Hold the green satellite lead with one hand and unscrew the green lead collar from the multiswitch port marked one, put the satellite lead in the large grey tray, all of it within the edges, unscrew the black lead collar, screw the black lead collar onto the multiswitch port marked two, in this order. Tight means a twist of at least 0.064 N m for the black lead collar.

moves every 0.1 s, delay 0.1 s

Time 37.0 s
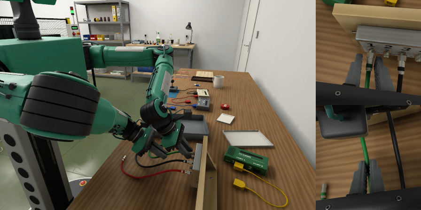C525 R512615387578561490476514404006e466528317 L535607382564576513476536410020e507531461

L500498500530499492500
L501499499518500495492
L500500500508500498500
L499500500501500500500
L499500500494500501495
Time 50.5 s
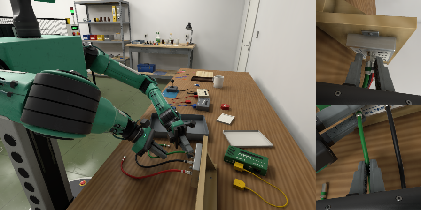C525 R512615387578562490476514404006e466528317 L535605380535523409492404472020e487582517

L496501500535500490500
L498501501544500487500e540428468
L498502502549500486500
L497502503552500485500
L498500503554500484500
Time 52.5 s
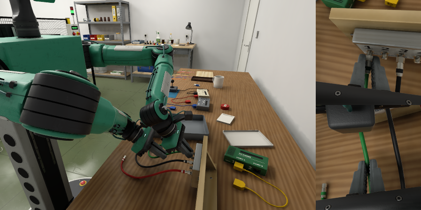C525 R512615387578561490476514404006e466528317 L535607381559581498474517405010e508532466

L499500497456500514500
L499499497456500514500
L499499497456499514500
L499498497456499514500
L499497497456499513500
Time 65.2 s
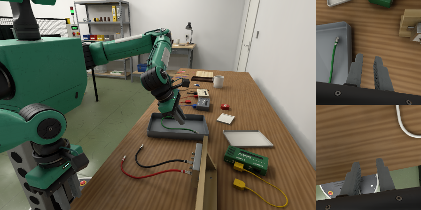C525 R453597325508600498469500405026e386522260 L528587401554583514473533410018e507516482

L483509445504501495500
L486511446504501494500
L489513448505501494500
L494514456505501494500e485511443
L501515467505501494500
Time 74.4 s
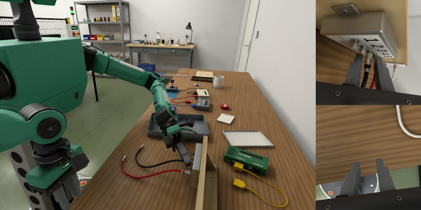C525 R453597325508600498469500405026e386522260 L531606368538548421484420443020e502565500

L498502505554499484500
L499500505555499484500
L499499504555499485500
L499498504553499485500
L500497503548499486500
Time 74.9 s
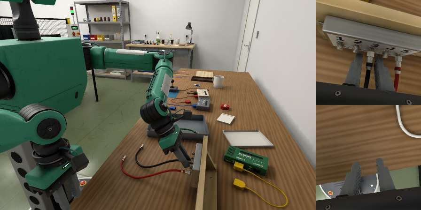C525 R452597325508600498469500405026e386522260 L531607370556581484473499404020e508538468

L501497502542499488500
L502497501530499491500
L501498500518500495492
hold
L499501500500500500500
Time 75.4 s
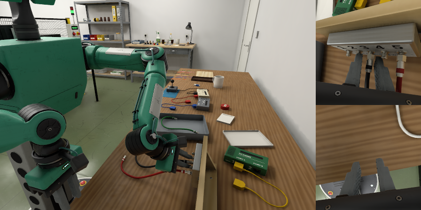C525 R452597325508600498469500405026e386522260 L532607371569563535480564426013e499533436

L500500500494500501495e502497505
L500500500489500503500
L500501500480500506500
L500501499470500509500
L500501499462500511496
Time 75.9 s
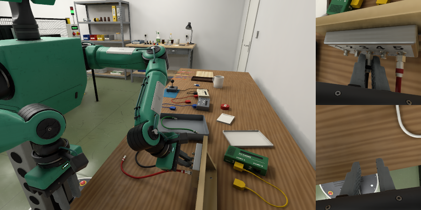C525 R452597325508600498469501405026e386522260 L532607370565573520476545414010e504532448

L499501498457500513500
L499500498456500513500
L499500498456500513500
L499499498455500514500
L499498498455500514500
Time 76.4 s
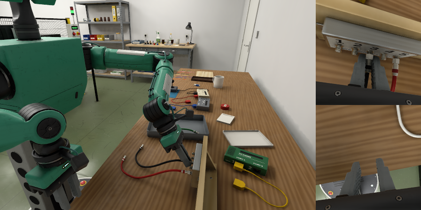C525 R452597325508600498469500405026e386522260 L532607369548576456474464410010e507550487

L500498498456499514500
L500497498457499514500
L500497499461500513500
L500497500466500511500
L500497501476499508500
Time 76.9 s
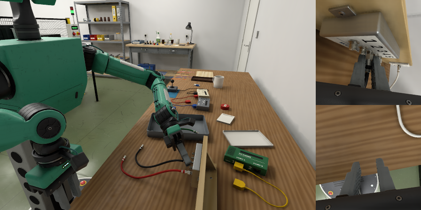C525 R452597325508600498469500405026e386522260 L532606368535531411489407464010e491584507

L501498501485499505500
L501499501493500503500
hold
hold
L501499501500499500510
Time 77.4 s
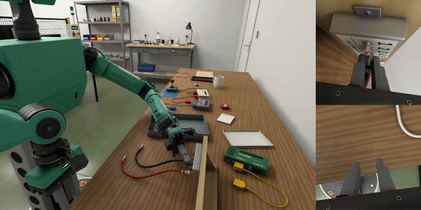C525 R452597325508600498469500405026e386522260 L532605368533515407495402482010e486592508

L501499501502499499500
L500499501507500498500
L498500501513500496500
L497500501524500493500
L496502502535500489500e538433482
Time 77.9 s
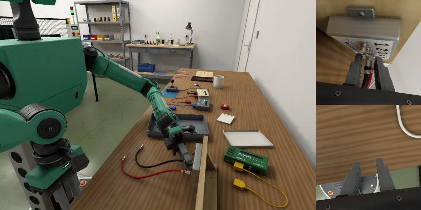C525 R453597325508600498469500405026e386522260 L532606368535527410491406468020e494580506

L497502503545500486500e537426465
L497503504551500485500
L498501505554500485500
L499501505555499484500
L500499505554499484500
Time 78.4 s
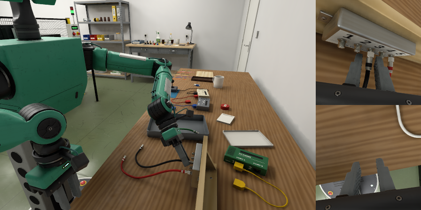C525 R452597325508600498469500405026e386522260 L531607369549577459474468409020e508543477

L500498504553499485500
L500497504549499486500
L501496502542499487500
L502497500529500491500
L501498499518500495492
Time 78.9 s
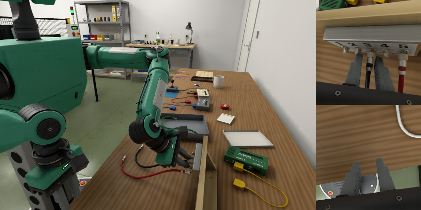C525 R452597325508600498469500405026e386522260 L532607371568568529478556420020e500533439

hold
L499500500500500500500
L500500501494500501495
L499500500489500503500
L499500500479500506500e513499530
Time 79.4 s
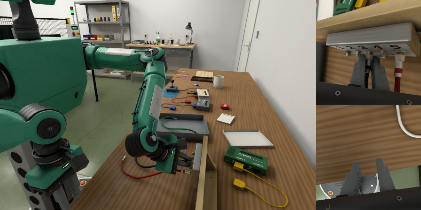C525 R452597325508600498469500405026e386522260 L532607371569565532479560423010e500533439

L499501499470501509500
L499502499462501511496
L499501498458500513500
L499500498456500514500
L499500498456499514500
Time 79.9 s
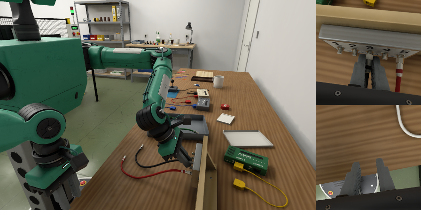C525 R452597325508600498469500405026e386522260 L532607369555582483473498404010e508540472

L499499498456499514500
L499498497456500514500
L499498497456500514500
L499497498456500513500
L500496499460500512500
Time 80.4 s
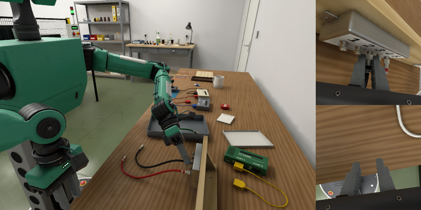C525 R452597325508600498469500405026e385522260 L532606368540557428481428433010e503563499

L500497500467500511500
L500497501477499508500
L500498501485499505510
hold
L500499501500500501500
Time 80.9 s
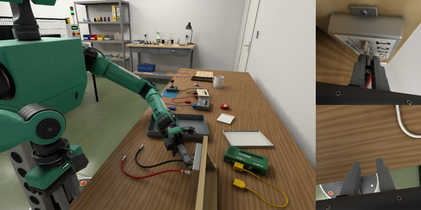C525 R452597325508600498469500405026e386522260 L532605368534515407494402482020e486593508

L499499501507500498500
L498501501513500496500
L497501500524500493500
L497501501535500490500e539431481
L497502503545499487500e538424464
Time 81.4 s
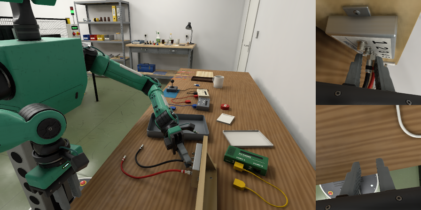C525 R452597325508600498469500405026e386522260 L532606368536537414487411456020e498573504

L496504504551500485500
L498502505554500484500
L500500505555499484500
L500499505555499484500
L499498505554499485500
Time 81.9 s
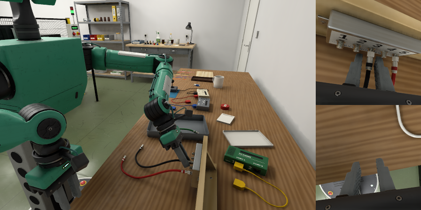C525 R452597325508600498469500405026e386522260 L531607370554581476473489404020e508538468

L500497504549499486500
L501496502541499488500
L502497500529500491500
L501498499518500495492
hold
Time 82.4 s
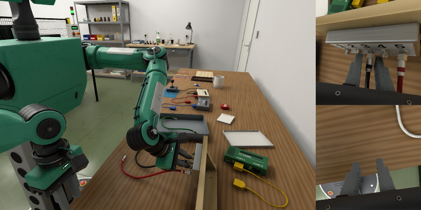C525 R452597325508600498469500405026e386522260 L532607371569564533479561424020e499533436

L499500501500500500494
L500500501494500501495
L500500501489500503500
L500501500479500506500
L499502500470500509496
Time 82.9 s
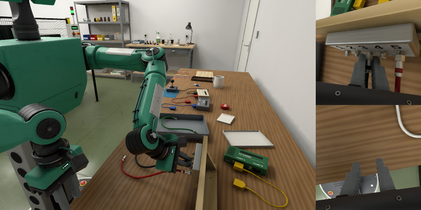C525 R452597325508600498469500405026e386522260 L532607370568567530478558421010e500533439

L500502499462500511500e519510559
L499502499458500513500
L499501498456500514500
L499500498456500514500
L499500498456499514500
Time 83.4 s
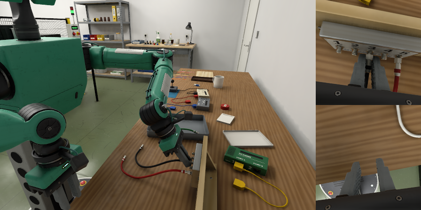C525 R452597325508600498469500405026e386522260 L532607369552580469473481406010e508545480

L499499497456499514500
L499498497455500514500
L499497497456500514500
L500497498460500513500
L500497499466500511500
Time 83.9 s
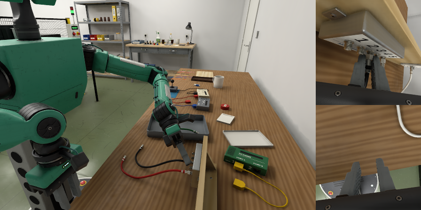C525 R452597325508600498469500405026e386522260 L532606368537541416486414452010e495578506

L500498500476500508500
L500498501485500505500
L500499501493500503500
hold
hold
